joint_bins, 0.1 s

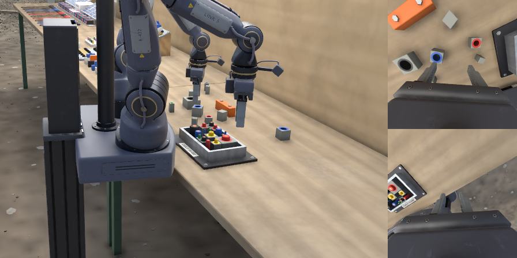R joints 18 -9 4 122 -21 63 13, 290 -322 1083, 0 0 -100, -30 -95 0, 33. L joints 9 19 -11 120 -25 38 -21, 360 324 948, 0 -1 -100, -36 -93 1, 77. Torso joints 575. Base. Camera -195 -1515 1534, 27 90 -35, 96 -27 5

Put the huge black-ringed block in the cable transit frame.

128 128 128 128 128 128 128 77 137 132 126 116 136 132 125 178 128 128 128 128
